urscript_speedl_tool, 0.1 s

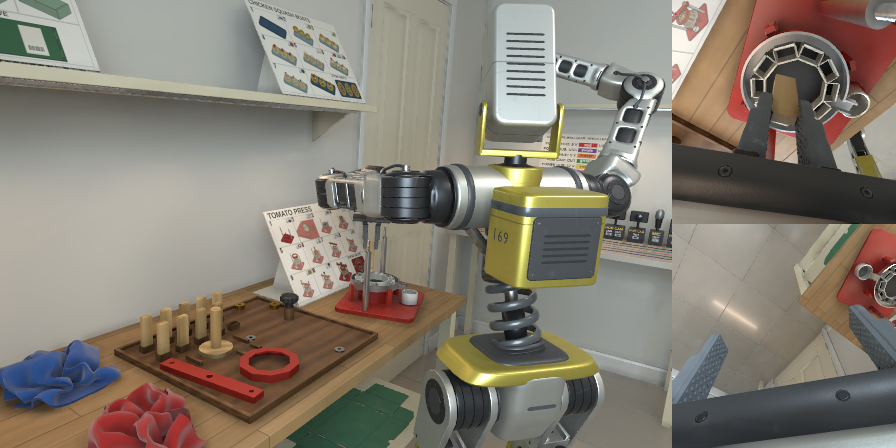R 503 4 1338, 0 100 0, -97 0 -26, 110. L 120 344 1428, 0 100 -1, 99 0 -17, 22. Base. Camera 522, 1 20 98, 100 -4 0

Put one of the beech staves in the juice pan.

speedl(in_tool([0.000, 0.000, 0.000, 0.00, 0.00, 0.00]), a=5) # right
rq_move(0) # right
speedl(in_tool([0.067, 0.059, 0.037, 0.02, 0.01, 0.29]), a=5) # left
rq_move(228) # left
set_base([0.000, 0.000, 0.00])
